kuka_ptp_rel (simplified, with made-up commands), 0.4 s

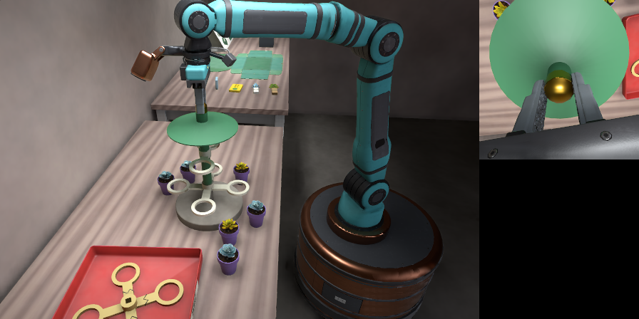R joints -7 5 79 0 96 22, 701 80 366, 0 0 -100, 25 97 0, 30. Base. Camera 779 913 747, -18 -81 -56, -97 22 -1

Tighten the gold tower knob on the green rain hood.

PTP_REL {A1 0.18, A2 -0.06, A3 0.31, A4 0.55, A5 -0.36, A6 43.98}
GRIP(1.1)
